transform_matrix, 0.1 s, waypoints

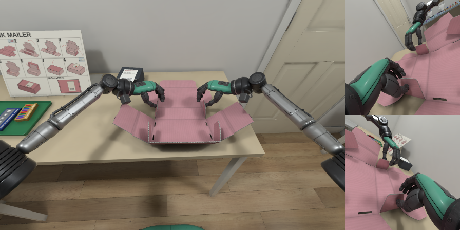R 615 -157 846, 9 39 -92, 52 77 37, 25, tips 15 27 125, 21 66 125, 4 66 125, -12 66 122, -28 69 109. L 617 43 846, 8 -39 -92, -50 78 -37, 25, tips 15 -26 124, 21 -66 125, 4 -66 125, -12 -67 122, -28 -69 109. Base. Head -2 41. Camera 139 -3 1290, 67 -2 -74, -3 -100 0
right matrix: -0.846 0.525 0.092 0.615 0.516 0.765 0.385 -0.157 0.132 0.373 -0.918 0.846; gripper: 0.025; thumb: 0.015 0.027 0.125; index: 0.021 0.066 0.125; middle: 0.004 0.066 0.125; ring: -0.012 0.066 0.122; little: -0.028 0.069 0.109
left matrix: -0.860 -0.504 0.084 0.617 -0.494 0.779 -0.386 0.043 0.129 -0.374 -0.918 0.846; gripper: 0.025; thumb: 0.015 -0.026 0.124; index: 0.021 -0.066 0.125; middle: 0.004 -0.066 0.125; ring: -0.012 -0.067 0.122; little: -0.028 -0.069 0.109
base: 0.000 0.000 0.000
head: -0.032 0.709

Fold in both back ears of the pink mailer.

right matrix: -0.800 0.588 0.120 0.616 0.584 0.719 0.376 -0.113 0.135 0.371 -0.919 0.818; gripper: 0.024; thumb: 0.016 0.028 0.124; index: 0.021 0.065 0.125; middle: 0.004 0.066 0.126; ring: -0.012 0.067 0.122; little: -0.028 0.068 0.109
left matrix: -0.827 -0.551 0.111 0.617 -0.548 0.749 -0.373 0.001 0.123 -0.369 -0.921 0.818; gripper: 0.023; thumb: 0.015 -0.027 0.124; little: -0.027 -0.069 0.109
head: -0.034 0.709
